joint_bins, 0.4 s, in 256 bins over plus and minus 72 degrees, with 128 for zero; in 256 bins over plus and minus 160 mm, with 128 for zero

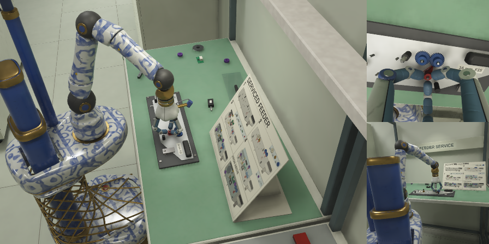R joints 7 13 -50 117 11 55 72, 288 -296 22, -1 -2 -100, -70 -71 2, 17, tips 0 -17 131, 14 8 131, -14 8 132. Torso joints 406. Base. Camera -229 -1307 1093, 37 64 -67, 83 -55 -7

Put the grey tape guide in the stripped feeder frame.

114 110 132 131 111 136 135 53 128 125 129 131 130 129 124 130 129 128 128 128 128
